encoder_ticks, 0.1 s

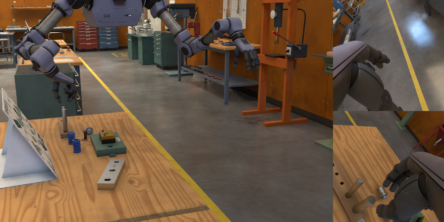R joints -5 47 108 84 -98 -89, 328 -380 177, 1 0 -100, -29 96 -1, 34, tips 15 23 124, 23 72 125, 5 71 125, -11 40 66, -27 37 59. L joints 26 26 93 25 -82 1, 593 424 292, 0 0 -100, -100 0 0, 96, tips 15 12 123, 26 -105 124, 5 -106 125, -16 -106 122, -40 -102 103. Torso joints 686. Base. Camera 2120 -827 571, -85 46 -25, 48 88 -1
1992,2583,3275,3007,934,1035,34,15,23,124,23,72,125,5,71,125,-11,40,66,-27,37,59,2343,2339,3108,2338,1118,2064,96,15,12,123,26,-105,124,5,-106,125,-16,-106,122,-40,-102,103,686,0,0,2048

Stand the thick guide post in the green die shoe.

1986,2569,3250,2995,924,995,34,15,23,124,23,71,126,5,71,125,-11,40,67,-27,38,60,2343,2339,3108,2336,1118,2064,96,15,12,123,26,-105,124,5,-106,125,-16,-106,122,-40,-102,103,686,0,0,2048
